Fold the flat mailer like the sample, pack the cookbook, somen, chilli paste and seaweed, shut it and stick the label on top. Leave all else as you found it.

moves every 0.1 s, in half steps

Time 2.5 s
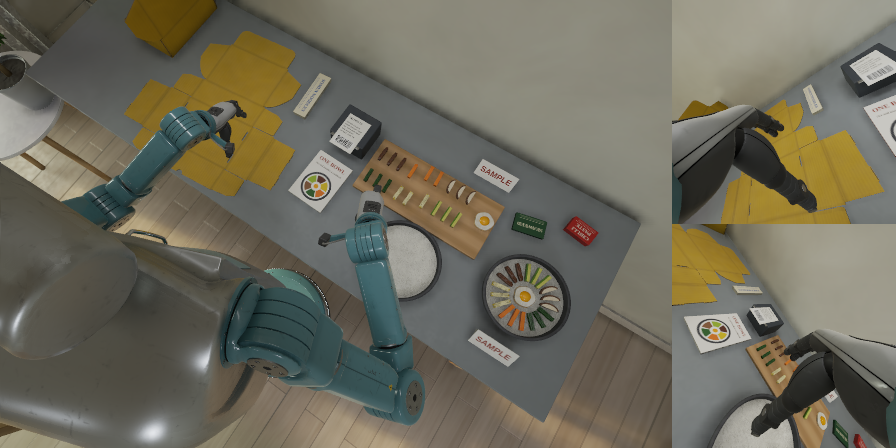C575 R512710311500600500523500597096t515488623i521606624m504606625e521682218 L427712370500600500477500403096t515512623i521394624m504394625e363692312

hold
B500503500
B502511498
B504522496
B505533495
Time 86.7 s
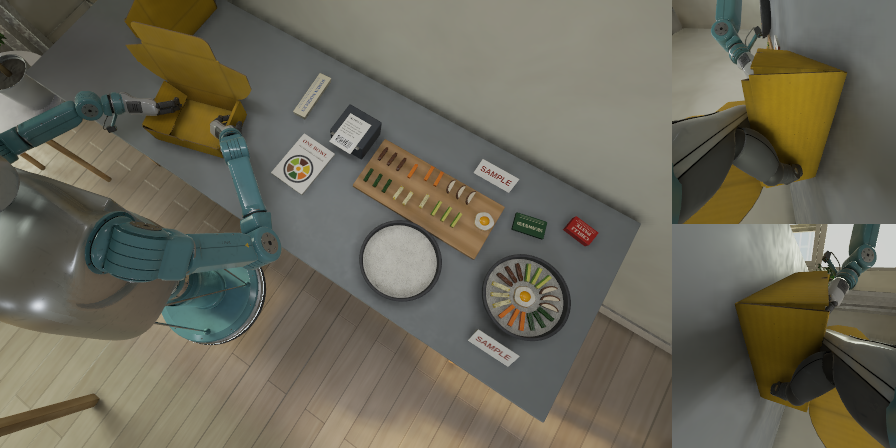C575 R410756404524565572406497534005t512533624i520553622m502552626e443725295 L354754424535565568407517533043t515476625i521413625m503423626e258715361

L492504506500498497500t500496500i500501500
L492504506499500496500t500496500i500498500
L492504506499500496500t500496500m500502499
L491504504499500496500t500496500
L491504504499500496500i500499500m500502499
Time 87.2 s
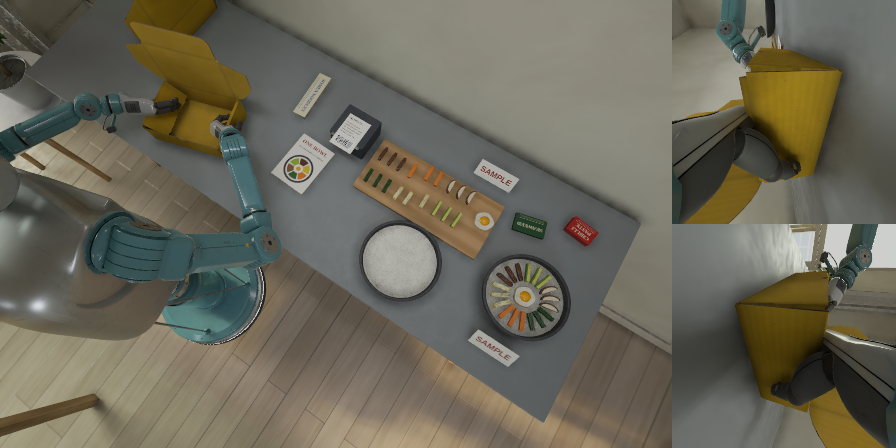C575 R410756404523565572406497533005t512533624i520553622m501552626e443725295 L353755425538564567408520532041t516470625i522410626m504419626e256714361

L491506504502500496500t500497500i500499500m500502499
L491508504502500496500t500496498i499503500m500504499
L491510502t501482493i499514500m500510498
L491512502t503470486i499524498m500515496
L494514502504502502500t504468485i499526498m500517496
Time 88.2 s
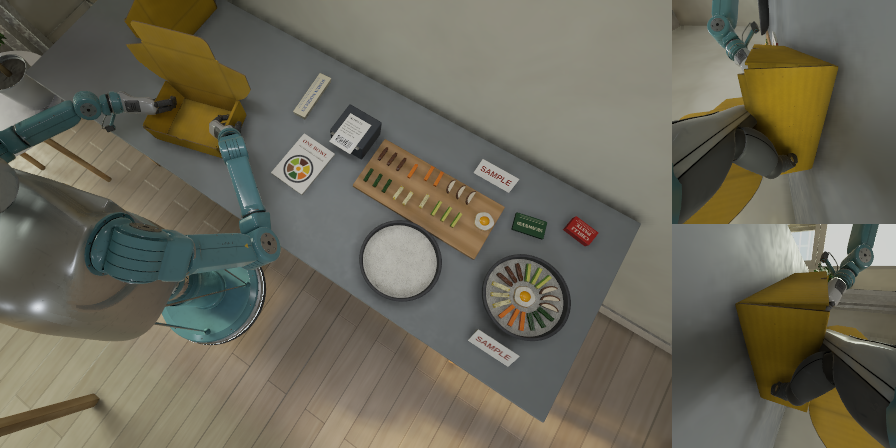C575 R410756404524566571406497534005t512533624i520553622m501552626e443725296 L352755426533565569406515531018t517460623i521426625m504429624e257714362

Rt500519493i500499500 L500526493505504504500i499516496
L502526493506506501500
L502526493
hold
hold
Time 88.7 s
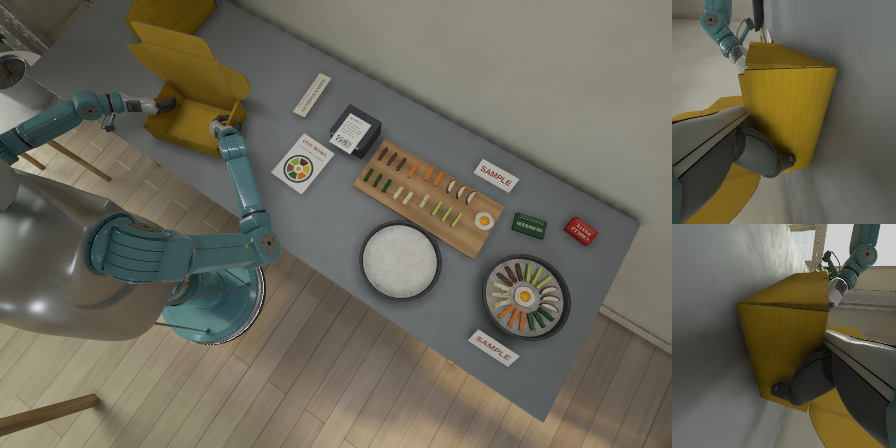C575 R410756404524566571406497534005t512533624i520553623m501552626e443725296 L352756426529566569405511529015t516458622i521428625m504430624e258716361

L501518494504508492500
L501512494503508490500
hold
L502514493
L502518493508508497500
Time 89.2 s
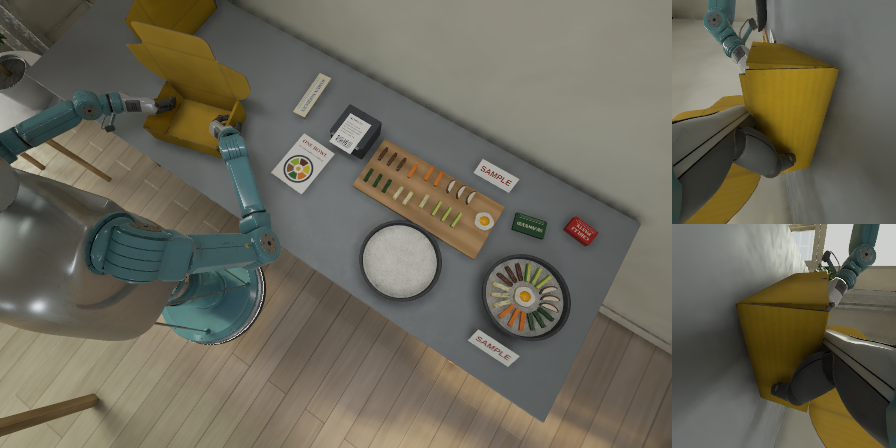C575 R410756404524566571406497534005t512533624i520553623m501552626e443725296 L352755426530566569405513529015t516458622i521428625m504430624e257715361

L502522493507508500500
hold
hold
L502522493
hold
hold
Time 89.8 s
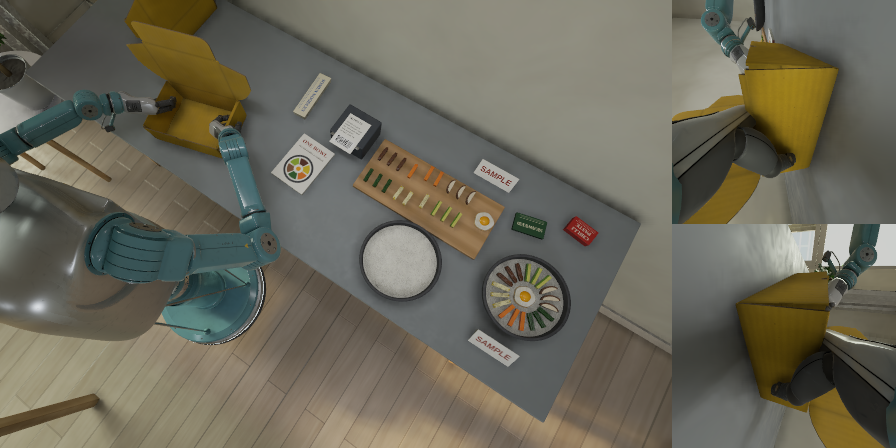C575 R410756404524566571406497534005t512533624i520553623m501552626e443725296 L352756426529566569405512529014t515458622i521428625m504430624e258716361

L504526492509510506500t503476488i500509498m501508498
L507528492511510512500t503481492i500505499m501506499
L508528491511508512500t502484493i500502499m500504499
L507528492510508507500t502487495i500500499m500503500
L507528492509506506500t502488496i500499500m500502500
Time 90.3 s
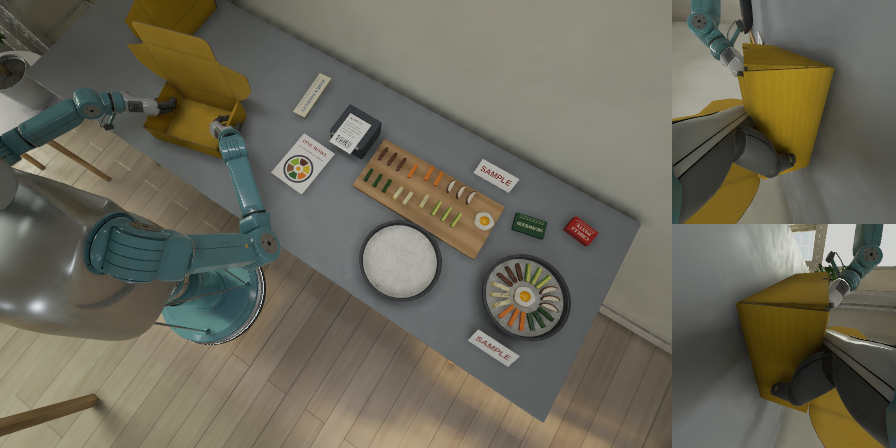C575 R410757404524566571406497534005t512533624i520553623m501552626e443725295 L352756426525566570405503531014t515459623i521428624m504431624e260716361

Lt502489496i500498501m500501500
L505528494508504501500t502490497i500498501
Lt502490496i500498500
hold
Lt502491497
Li500499501m501500500
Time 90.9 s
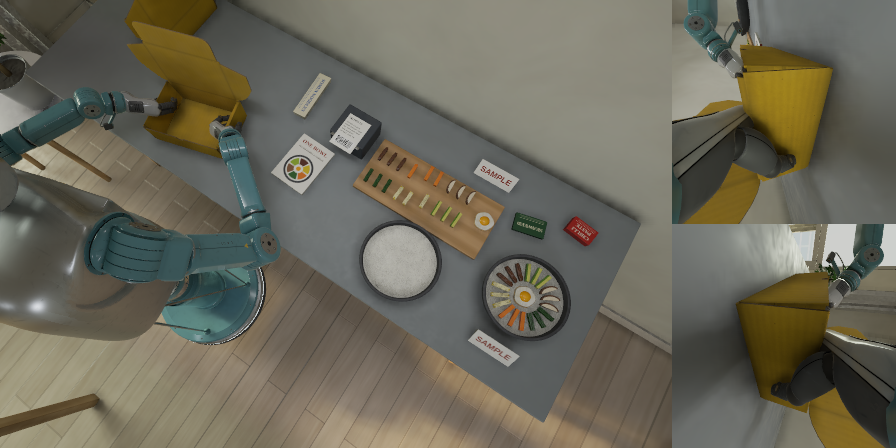C575 R410757404524566571406497534005t512533624i520553623m501552626e443725295 L352756426524567571405501532017t514460623i521426625m504431624e260716362

R504498505506498501500t499510497i500500499m503492496
R505494504507498502500t500499500i500499500m500499500 Li500499500
R506492505i500501500m499501500
R508488504t499499500i500502501m499502500 Lt502491497
R507484502504500502500t499498500i500503500m500502499
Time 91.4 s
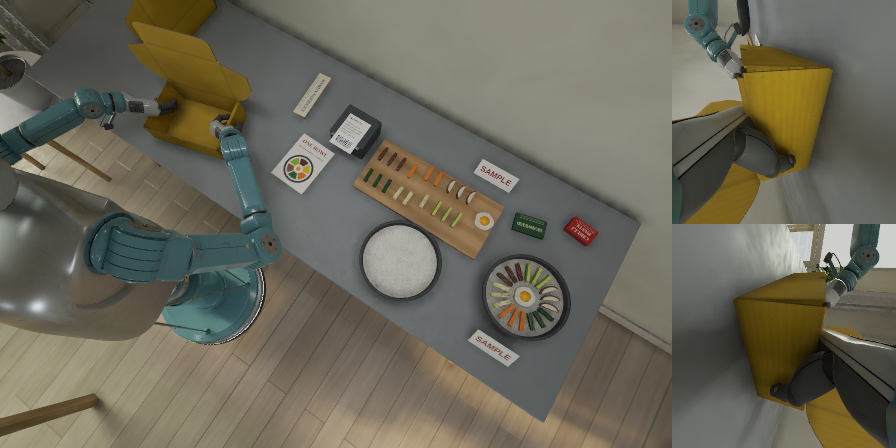C575 R411755404523565573406496533008t512531624i520555623m501555626e444725295 L352756426525567570405501532018t514460623i521424625m505430624e260716362

R504480502504500505500t500497500i500503500m500502499 Lt502489497i500502500m500503500
R499470498496500508500t501493500i500511501m499512499
R498454494484498509500t502489500i500518502m501516499
R498442491476498511500t502489500i501518502m501516500
R500436487470496513500t502494500i501510501m502511500
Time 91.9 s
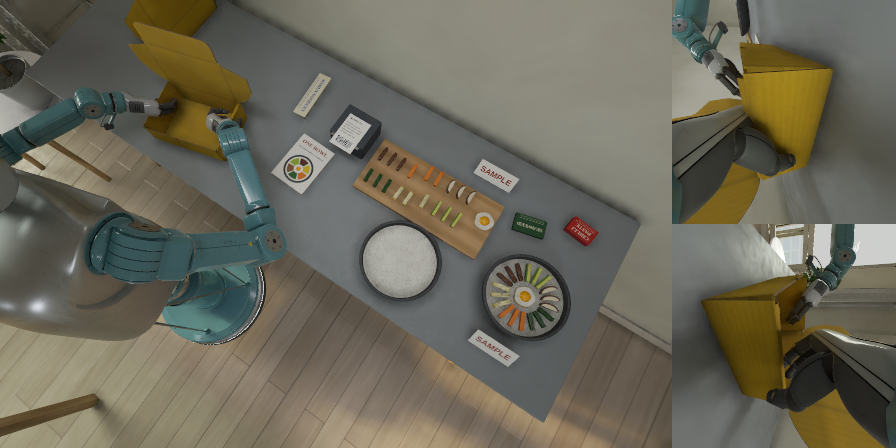C575 R411745402518572567406492533036t513521624i520572625m501570625e448722298 L352756426525566571405501532015t514459623i521426625m505431625e260716362

R504442485471502514500i501503500m502505500
R507456490475512513500m502502500
R508470491479522515500
R508478494481526514500m501500500
R510484493482528513500i500500501e488506507
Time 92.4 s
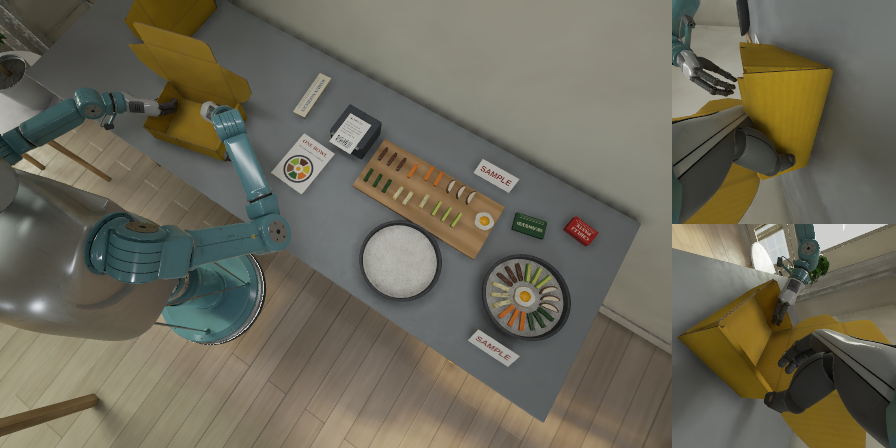C575 R412735398515587548412489547042t515518624i521575625m504575625e450718303 L352756426524566571405501532015t514459623i521426625m505431625e260716362

R511484494484530512500
R512484493484530512500
R514486492484530512500
R514486492482528513500
R514484492482528513500
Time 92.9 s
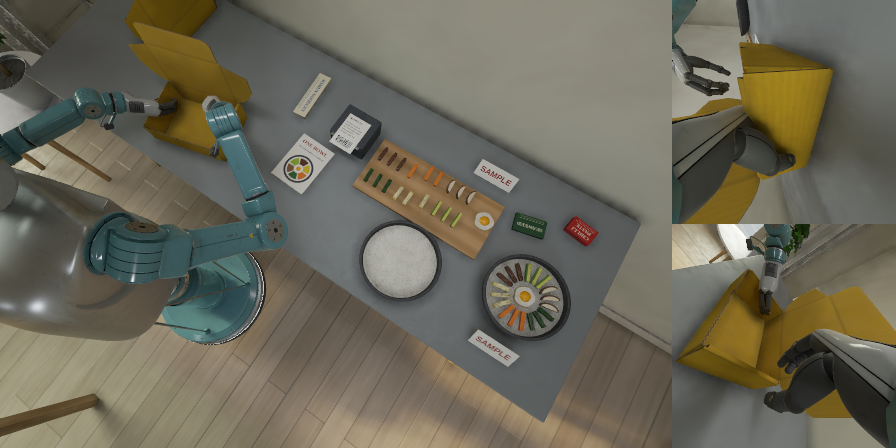C575 R415731394515594530429489570042t515518624i521575626m504575625e448718305 L352756426524566571405501532015t514459623i521426625m505431625e260716362

R514486495486526511500
R512490496489522508500
R508494497492514506500
hold
hold
